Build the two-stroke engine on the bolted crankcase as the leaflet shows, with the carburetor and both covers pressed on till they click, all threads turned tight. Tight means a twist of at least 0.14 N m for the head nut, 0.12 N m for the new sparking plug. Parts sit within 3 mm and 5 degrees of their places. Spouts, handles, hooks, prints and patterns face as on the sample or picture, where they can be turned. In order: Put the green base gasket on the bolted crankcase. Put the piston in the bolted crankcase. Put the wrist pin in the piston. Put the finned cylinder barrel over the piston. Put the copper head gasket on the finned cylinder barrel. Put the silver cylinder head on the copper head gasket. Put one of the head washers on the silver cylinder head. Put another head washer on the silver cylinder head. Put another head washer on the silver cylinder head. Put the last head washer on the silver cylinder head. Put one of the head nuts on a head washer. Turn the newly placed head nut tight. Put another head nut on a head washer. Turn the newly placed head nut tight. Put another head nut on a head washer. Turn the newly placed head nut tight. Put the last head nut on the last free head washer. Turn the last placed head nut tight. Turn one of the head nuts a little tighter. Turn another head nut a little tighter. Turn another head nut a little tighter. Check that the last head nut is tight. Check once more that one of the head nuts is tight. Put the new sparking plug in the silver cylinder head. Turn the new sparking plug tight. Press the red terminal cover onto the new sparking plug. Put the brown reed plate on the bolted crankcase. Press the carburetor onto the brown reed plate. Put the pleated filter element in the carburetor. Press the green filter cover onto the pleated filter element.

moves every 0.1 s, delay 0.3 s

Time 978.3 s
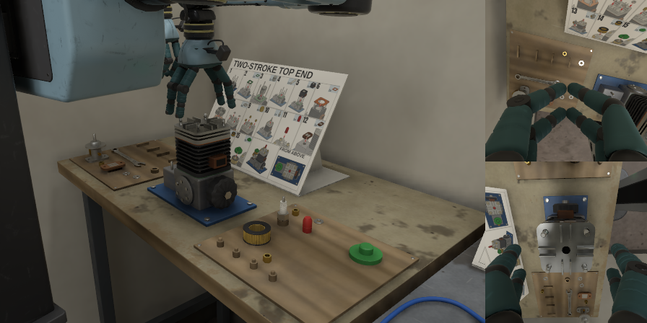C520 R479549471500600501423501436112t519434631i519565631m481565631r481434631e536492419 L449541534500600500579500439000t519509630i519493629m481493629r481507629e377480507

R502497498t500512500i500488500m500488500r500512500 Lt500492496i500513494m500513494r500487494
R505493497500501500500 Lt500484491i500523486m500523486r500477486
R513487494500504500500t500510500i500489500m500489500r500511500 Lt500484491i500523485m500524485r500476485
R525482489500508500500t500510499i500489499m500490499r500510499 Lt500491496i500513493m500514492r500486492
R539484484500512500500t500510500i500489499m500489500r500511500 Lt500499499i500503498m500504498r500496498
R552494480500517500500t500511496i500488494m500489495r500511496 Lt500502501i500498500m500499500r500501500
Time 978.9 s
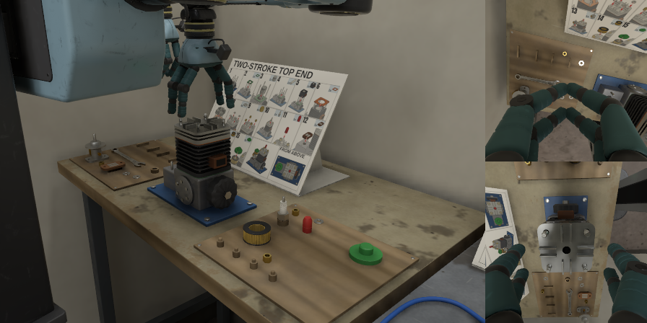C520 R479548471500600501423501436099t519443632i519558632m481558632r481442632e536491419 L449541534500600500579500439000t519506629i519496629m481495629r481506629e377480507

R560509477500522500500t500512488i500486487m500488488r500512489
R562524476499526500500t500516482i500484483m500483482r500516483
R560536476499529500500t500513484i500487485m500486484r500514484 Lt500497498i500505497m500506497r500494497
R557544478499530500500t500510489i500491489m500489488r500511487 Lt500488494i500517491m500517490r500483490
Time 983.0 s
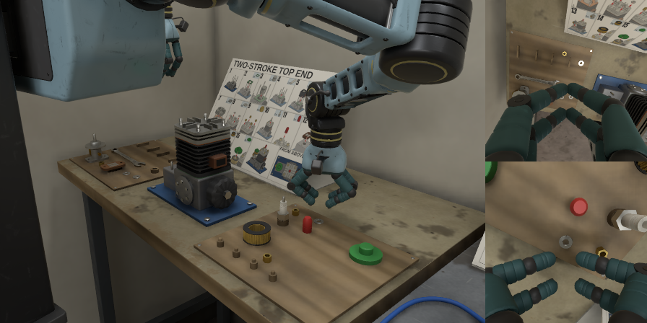C520 R540596450500600500406500533020t519482609i519518609m481517609r481482609e553508381 L449541534500600500579500439000t519507629i519496628m481495628r481506628e377480507

R499506498 Lt500503502i500496502m500497502r500503502
R499507498 Lt500503501m500497501
R499507499
R500507499 Lt500496498i500505498m500506497r500494497
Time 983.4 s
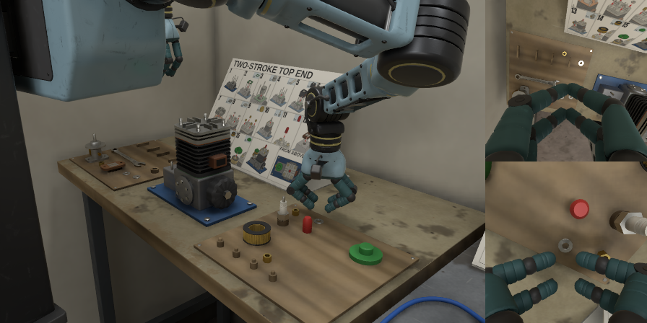C520 R540598449500600500406500533020t519482609i519518609m481517609r481482609e552509381 L449541534500600500579500439000t519508629i519496627m481494628r481506628e377480507

R500507499 Lt500487494i500517490m500518490r500482490
R500507499 Lt500482490i500525483m500526483r500474483
R499507499 Lt500487493i500519488m500520488r500480488
R499506499 Lt500494497i500510495m500511494r500490494
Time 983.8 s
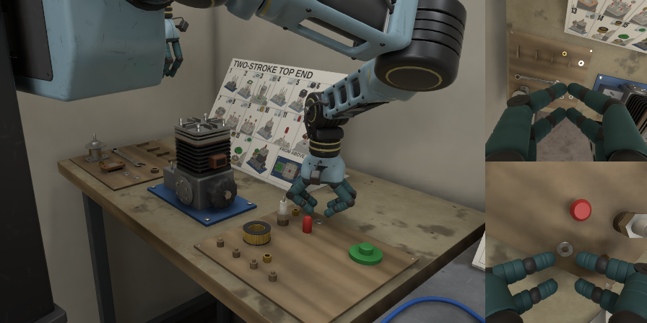C520 R539601449500600500406500533020t519482609i519518609m481517609r481482609e552510382 L449541534500600500579500439000t519508629i519495628m481494628r481507628e377480507

R499504499 Lt500501501i500500501m500501500r500499500
R500503499 Lt500503501i500497501m500497501r500503501
R500503499 Lt500503501i500497501
R500503499
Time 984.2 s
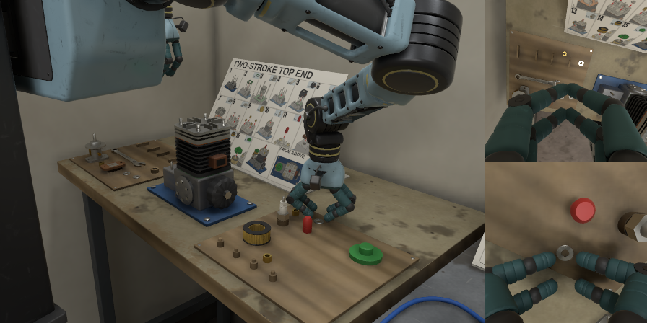C520 R539603449500600500406500533020t519482609i519518609m481517609r481482609e551512382 L449541534500600500579500439000t519507628i519496628m481495628r481506628e377480507

R500499499 Lt500492496i500511494m500512494r500488494
Rm500501500 Lt500484492i500522487m500523486r500477486
Lt500483491i500524485m500525484r500475484
Lt500485492i500522486m500523485r500477485
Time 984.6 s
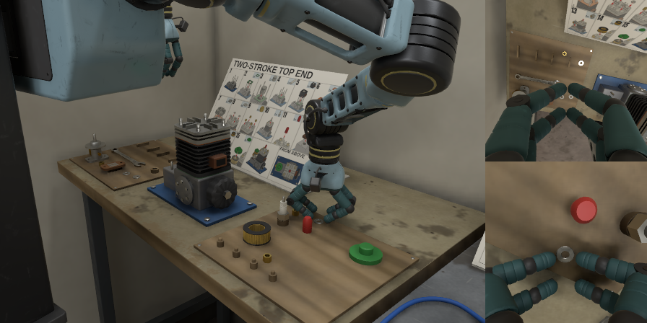C520 R540604449500600500406500533020t519482609i519518609m481517609r481482609e551512383 L449541534500600500579500439000t519510629i519493629m481492629r481508629e377480507

Lt500486492i500521486m500522485r500478485
Lt500487492i500520486
R499500499 Lt500489493i500517488m500519487r500481487
Lt500495497i500509494m500510493r500490493
Lt500502501i500499500m500501499r500499499
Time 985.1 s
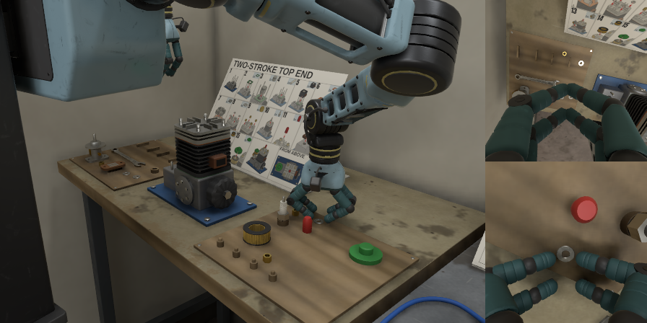C520 R540604449500600500406500533020t519482609i519518609m481518609r481482609e551512383 L449541534500600500579500439000t519506628i519496627m481495627r481505628e377480507

Lt500505502i500494502m500495502r500505502
hold
Lt500499500i500501500m500501500r500499500
Lt500489495i500514493m500514492r500485492
Rt500505500i500495500m500495500r500505500 Lt500482491i500525485m500525484r500474484
Lt500484492m500523485
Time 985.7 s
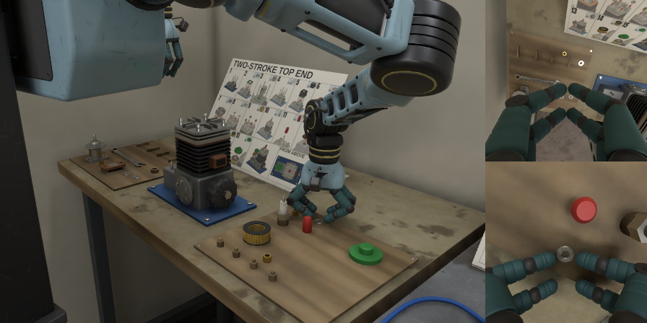C520 R540604449500600500406500533020t519482609i519518609m481518609r481482609e551512383 L449541534500600500579500439002t519511629i519492628m481492628r481509629e377480507

Rt500505500i500495500m500495500r500505500 Lt500491496i500514493m500515492r500486492
Rt500505500i500495500m500495500r500505500 Lt500498500i500504499m500506498r500495498
Rt500505500i500495500m500495500r500505500 Lt500504502i500495502m500496502r500504502
R500501498t500501500i500501500m500495500r500505500 Lr500504502
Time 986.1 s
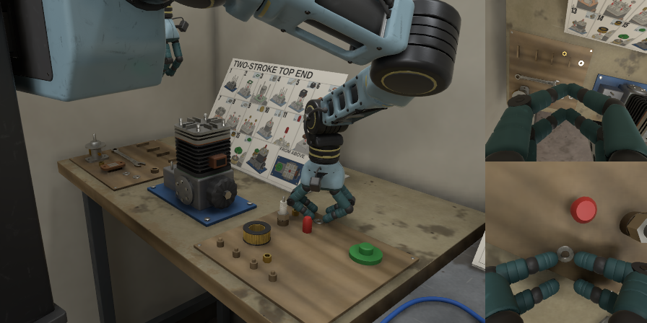C520 R539604449500600500406500533013t519485609i519515609m481515609r481485609e551512383 L449541534500600500579500439000t519507628i519496627m481495627r481505627e377480507

Rt500500499i500500499m500495500r500505500
R500501499m500495500r500505500 Lt500493497i500509496m500510495r500490495
Rt500501500m500500499r500500499 Lt500485492i500521488m500522487r500478487
Rt500503499i500496498m500499498r500502498 Lt500482491i500525485m500525484r500475484
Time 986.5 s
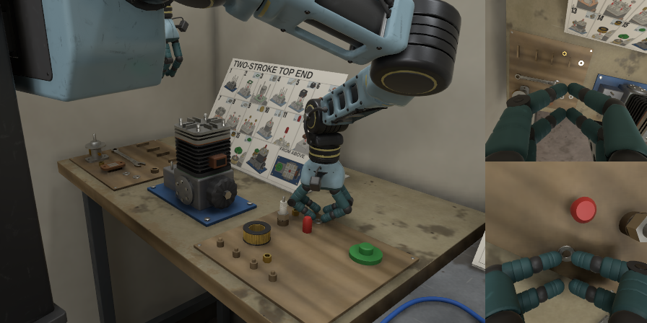C520 R540604449500600500406500533009t519488610i519513610m481510609r481491609e551512383 L449541534500600500579500439000t519510630i519493628m481492628r481508629e377480507

Ri500495498m500498497r500503497 Lt500490495i500515492m500516491r500484491
Rm500497498 Lt500497499i500505498m500506497r500494497
Rt500503498r500502498 Lt500503502i500496502m500497502r500503502
Ri500495497 Lm500497502
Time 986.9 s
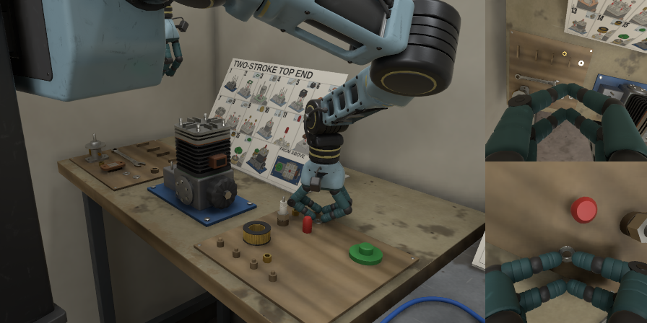C520 R540604449500600500406500533009t519488609i519514609m481507608r481494608e551512383 L449541534500600500579500439000t519507628i519496627m481495627r481506627e377480507

Lt500502501r500502501
Lt500497499i500504498m500504498r500496498
Lt500489494i500516491m500516491r500484491
Lt500482490i500526484m500526483r500474483
Lt500487493i500519489m500520488r500480488
R500499499 Lt500494497i500510495m500510495r500489495
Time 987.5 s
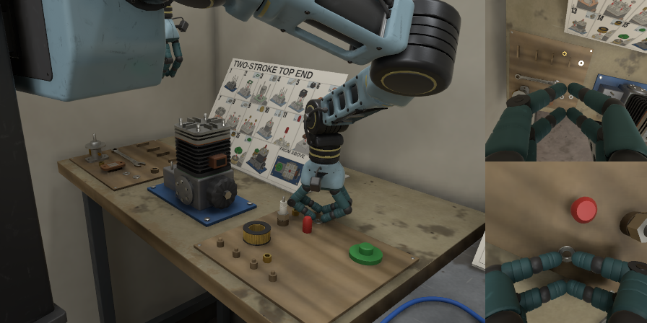C520 R540604449500600500406500533009t519488609i519513609m481507608r481494608e551512383 L449541534500600500579500439000t519509630i519493629m481493629r481508629e377480507

R500497499 Lt500501500i500499500m500501500r500499500
R499493499 Lt500503501i500496501m500497501r500503501
R498484500
R495474502501499500500 Lt500501501i500498501
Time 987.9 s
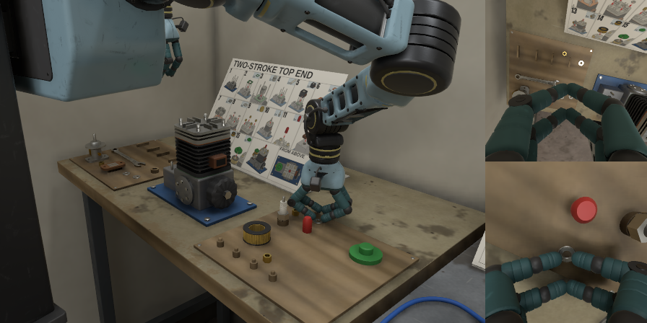C520 R540604449500600500406500533009t519488609i519513609m481507608r481494608e551512383 L449541534500600500579500439000t519507629i519496627m481495628r481506628e377480507

R489459506501498500500 Lt500492497i500511495m500512494r500488494
R482446511500497500500 Lt500484492i500522487m500523486r500477486
R475439516500496500500 Lt500483490i500524484m500525484r500475484
R468438521500494500500 Lt500491495i500514492m500515491r500484491
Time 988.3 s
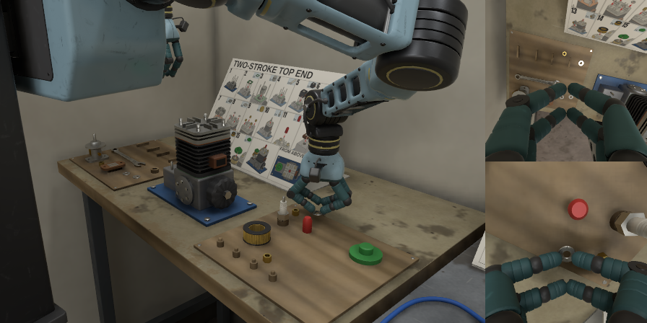C520 R539598450500600501406500533009t519488609i519513609m481507608r481494608e552510382 L449541534500600500579500439000t519509630i519493628m481493629r481508629e377480507

R462440524499493500500 Lt500498499i500505498m500506498r500494498
R457444528499493500500e494482537 Lt500503502i500496502m500497502r500502502
R452450531499492501500 Lt500503501r500502501
R449456533500492501500
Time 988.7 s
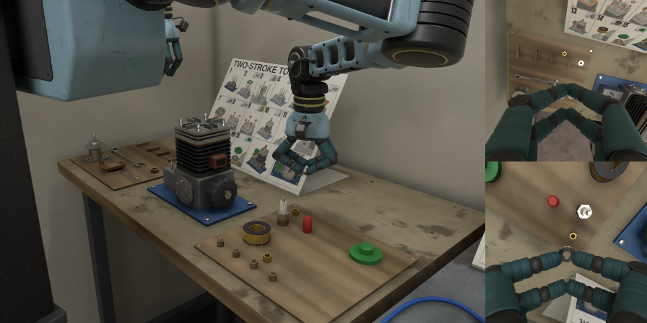C520 R530578455500600501404500528009t519488609i519513609m481507608r481494608e554504383 L449541534500600500579500439000t519507628i519496627m481495628r481506628e377480507

R446463535500492501500 Lt500496498i500505498m500505497r500495497
R443469537500493500500 Lt500487494i500517490m500518489r500482490
R440477539500493500500 Lt500482490i500526483m500525482r500475483
R440484539500494500500 Lt500487494i500519489m500520488r500481488
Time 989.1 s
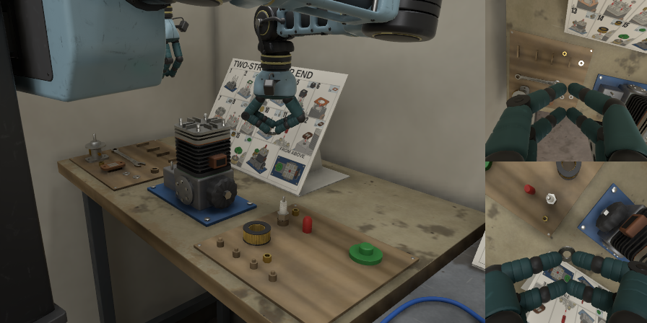C520 R514561466500600500402500519009t519488609i519513609m481507608r481494608e551499397 L449541534500600500579500439001t519510629i519493629m481493629r481508629e377480507

R443492537501495501500 Lt500494498i500510495m500510495r500490495
R449498532501496501500 Lt500501501i500500501m500501500r500499500
R461503524 Lt500503501i500497501m500497501r500503501
R474505515501498500500 Li500497501r500503501
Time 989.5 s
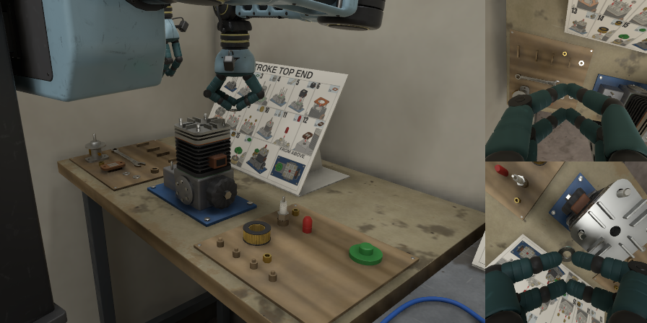C520 R494553480500600499401500511009t519488609i519513609m481507608r481494608e539496415 L449541534500600500579500439000t519506628i519496628m481495628r481505628e377480507

R487505507
Lt500492496i500511494m500512494r500488494
R499501500 Lt500484492i500523486m500523486r500477486
Lt500483491i500524484m500525484r500475484
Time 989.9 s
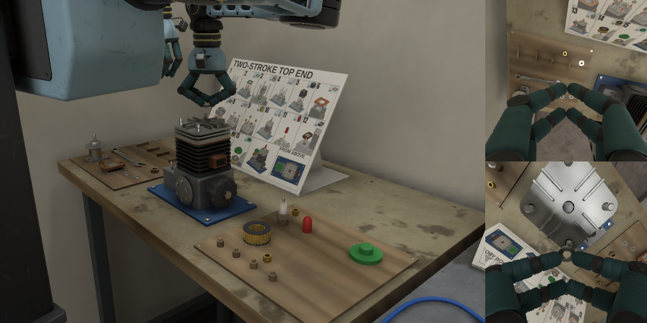C520 R481554488500600500400500508009t519488609i519513609m481507608r481494608e526496426 L449541534500600500579500439000t519509630i519493629m481492629r481508629e377480507

Lt500491496i500515492m500515492r500485492
Lt500498500i500505498m500505498r500494498
Lt500503502i500497502m500497502r500503502
R501499498 Lt500503501i500497501
R501499497
